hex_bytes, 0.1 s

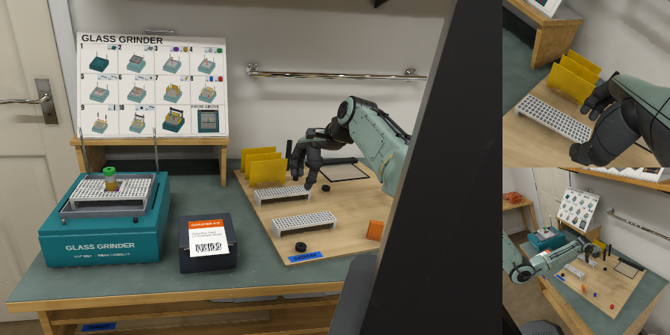R 167 422 812, -12 99 0, -27 -3 96, 54, tips 20 19 149, 31 92 150, 8 92 150, -13 48 79. Base. Camera 509, 2 44 90, 100 -5 0

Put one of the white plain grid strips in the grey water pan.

80680B8098057DB7F187080180D800800800800800800800800800800800800800
